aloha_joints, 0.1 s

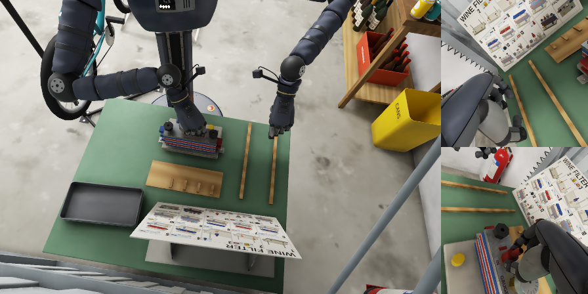R joints 50 27 -76 120 23 -78 60, 441 14 932, 2 6 -100, 90 43 4, 7, tips 16 31 124, 15 62 125, 7 45 63, -10 43 56, -22 42 51. L joints 70 71 -90 120 50 -47 43, 490 261 952, 0 0 -100, -94 34 0, 18, tips 17 -24 106, 17 -70 108, 7 -44 74, -10 -40 66, -21 -39 60. Torso joints 764. Camera 892 -66 1751, -41 16 -90, 21 97 8
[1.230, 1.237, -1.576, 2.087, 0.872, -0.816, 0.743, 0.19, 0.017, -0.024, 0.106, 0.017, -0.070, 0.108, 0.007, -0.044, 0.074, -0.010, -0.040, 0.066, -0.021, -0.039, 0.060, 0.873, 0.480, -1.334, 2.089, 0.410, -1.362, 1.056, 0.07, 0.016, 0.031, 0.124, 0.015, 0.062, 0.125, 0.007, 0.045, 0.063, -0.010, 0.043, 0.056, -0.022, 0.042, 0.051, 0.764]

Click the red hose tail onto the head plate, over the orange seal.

[1.230, 1.235, -1.577, 2.082, 0.876, -0.814, 0.739, 0.20, 0.017, -0.023, 0.107, 0.017, -0.071, 0.108, 0.007, -0.044, 0.074, -0.010, -0.040, 0.066, -0.022, -0.039, 0.060, 0.866, 0.478, -1.338, 2.075, 0.403, -1.351, 1.054, 0.00, 0.020, 0.064, 0.110, 0.021, 0.031, 0.109, 0.007, 0.045, 0.063, -0.010, 0.044, 0.056, -0.021, 0.042, 0.051, 0.764]
